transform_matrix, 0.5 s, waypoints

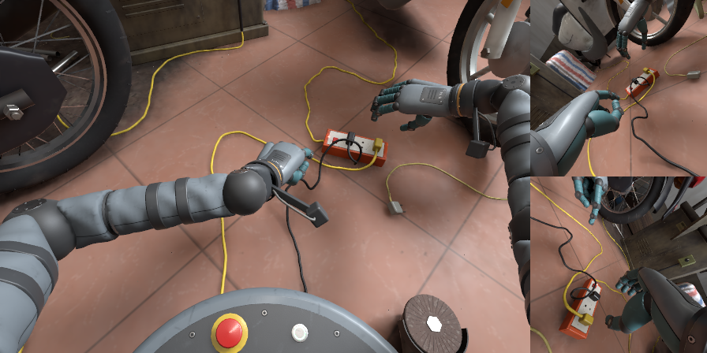R 592 -290 169, 41 10 -91, 31 92 24, 55, tips 15 12 124, 22 82 125, 4 82 125, -13 82 122, -28 84 109. L 453 -57 144, 24 -12 -96, -85 45 -27, 0, tips 32 -78 95, 29 -110 122, 5 -40 64, -10 -38 59, -22 -38 55. Camera 124 -1 639, 56 0 -83, -1 -100 0
right matrix: -0.859 0.309 0.407 0.592 0.379 0.920 0.101 -0.290 -0.343 0.241 -0.908 0.169; gripper: 0.055; thumb: 0.015 0.012 0.124; index: 0.022 0.082 0.125; middle: 0.004 0.082 0.125; ring: -0.013 0.082 0.122; little: -0.028 0.084 0.109
left matrix: -0.469 -0.851 0.237 0.453 -0.883 0.453 -0.120 -0.057 -0.005 -0.266 -0.964 0.144; gripper: 0.000; thumb: 0.032 -0.078 0.095; index: 0.029 -0.110 0.122; middle: 0.005 -0.040 0.064; ring: -0.010 -0.038 0.059; little: -0.022 -0.038 0.055

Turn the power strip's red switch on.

right matrix: -0.863 0.310 0.399 0.590 0.380 0.918 0.108 -0.293 -0.333 0.245 -0.911 0.172; index: 0.021 0.082 0.125; ring: -0.013 0.083 0.122
left matrix: -0.469 -0.851 0.237 0.453 -0.883 0.453 -0.120 -0.057 -0.005 -0.265 -0.964 0.144; index: 0.029 -0.109 0.122; ring: -0.009 -0.038 0.059; little: -0.021 -0.038 0.055
